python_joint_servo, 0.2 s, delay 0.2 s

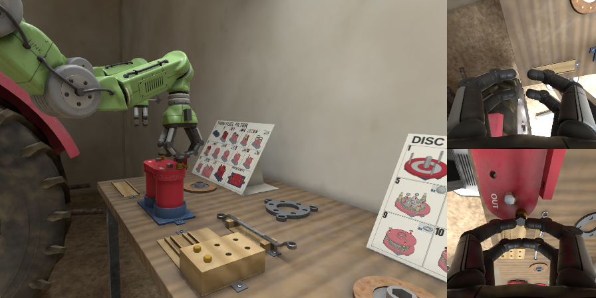R joints -22 9 26 78 107 154 130, 498 -60 976, 1 -14 -99, 100 8 0, 11, tips 18 -14 131, 18 13 131, -18 6 129, -18 -6 129. L joints 30 16 51 41 52 -137 98, 529 458 1032, 0 0 -100, -24 -97 0, 15, tips 19 15 131, 18 -16 131, -18 -15 131, -18 16 131. Torso joints 837. Base. Camera 195 -734 1109, 54 83 -14, 84 -54 2
right.servo_j([-0.391, 0.153, 0.456, 1.362, 1.862, 2.685, 2.261])
right.gripper.move(0.011)
right.move_thumb(0.018, -0.014, 0.131)
right.move_index(0.018, 0.013, 0.131)
right.move_middle(-0.018, 0.006, 0.129)
right.move_ring(-0.018, -0.006, 0.129)
left.servo_j([0.527, 0.279, 0.887, 0.707, 0.907, -2.395, 1.712])
left.gripper.move(0.015)
left.move_thumb(0.019, 0.015, 0.131)
left.move_index(0.018, -0.016, 0.131)
left.move_middle(-0.018, -0.015, 0.131)
left.move_ring(-0.018, 0.016, 0.131)
torso.move(0.837)
base.move(0.000, 0.000, 0.000)

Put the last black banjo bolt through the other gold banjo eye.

right.servo_j([-0.390, 0.154, 0.454, 1.361, 1.859, 2.689, 2.274])
right.gripper.move(0.018)
right.move_thumb(0.018, -0.017, 0.131)
right.move_index(0.018, 0.017, 0.131)
right.move_middle(-0.018, 0.009, 0.130)
right.move_ring(-0.018, -0.008, 0.130)
left.servo_j([0.527, 0.279, 0.888, 0.707, 0.908, -2.396, 1.712])
left.move_thumb(0.019, 0.016, 0.131)
